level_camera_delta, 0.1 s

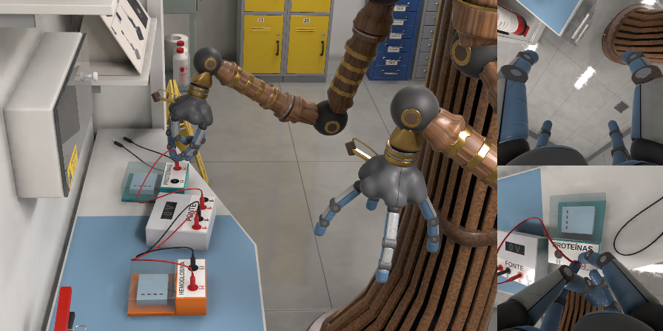R -170 1027 1746, -28 91 -29, 63 41 66, 0, tips 0 34 121, 12 -3 179, 1 40 178, -9 -3 178. L 275 809 1086, -10 99 3, 6 -2 100, 195, tips 0 110 179, 110 0 179, 0 -110 179, -110 0 179. Base. Camera 1127, 2 52 86, 100 -3 0

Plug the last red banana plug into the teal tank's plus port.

R501510501502499497500t500500499i487509492m500500500r511508493 L500500500500500500500 B500500500
